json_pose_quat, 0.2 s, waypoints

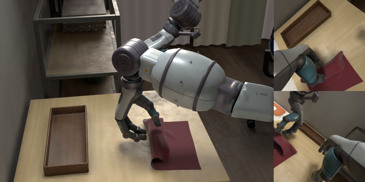R 662 84 116, 13 6 -99, 92 37 14, 79, tips 22 8 153, 30 108 154, 6 108 155. L 651 323 68, -63 -6 -78, -77 -9 63, 36, tips 21 -31 153, 30 -87 155, 6 -88 154. Camera 615 1312 757, 6 -87 -49, -100 -6 -2
{"right": {"position": [0.662, 0.084, 0.116], "rotation": [0.036, 0.557, 0.828, 0.061], "gripper": 0.079, "thumb": [0.022, 0.008, 0.153], "index": [0.030, 0.108, 0.154], "middle": [0.006, 0.108, 0.155]}, "left": {"position": [0.651, 0.323, 0.068], "rotation": [0.245, 0.703, -0.628, -0.226], "gripper": 0.036, "thumb": [0.021, -0.031, 0.153], "index": [0.030, -0.087, 0.155], "middle": [0.006, -0.088, 0.154]}}

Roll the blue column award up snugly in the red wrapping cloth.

{"right": {"position": [0.662, 0.084, 0.117], "rotation": [0.037, 0.557, 0.828, 0.061]}, "left": {"position": [0.642, 0.322, 0.052], "rotation": [0.237, 0.706, -0.631, -0.217], "gripper": 0.034, "index": [0.030, -0.085, 0.154], "middle": [0.006, -0.086, 0.154]}}
